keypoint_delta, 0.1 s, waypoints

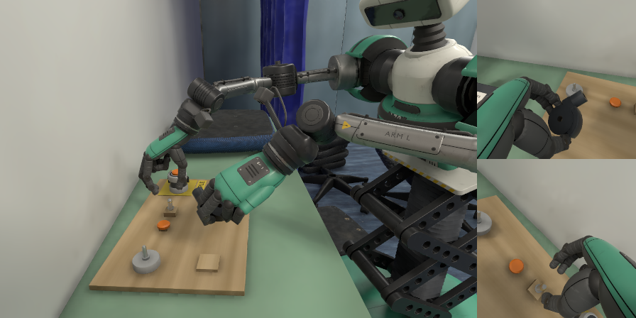R -169 323 614, 1 100 0, -97 1 -23, 37, tips 15 21 124, 23 73 126, 6 72 125, -10 40 66, -21 39 60. L -37 288 457, -31 86 39, 79 1 61, 35, tips 15 -21 124, 24 -73 126, 6 -69 125, -10 -43 56, -22 -42 51. Camera 412, -1 39 92, 100 2 0

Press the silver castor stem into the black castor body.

R501539504483499496514499504t500508500i500490500m500492500r500500499l500500500 L500500501488501490512501507t502481495i498513497m500507498r500501501l501501501
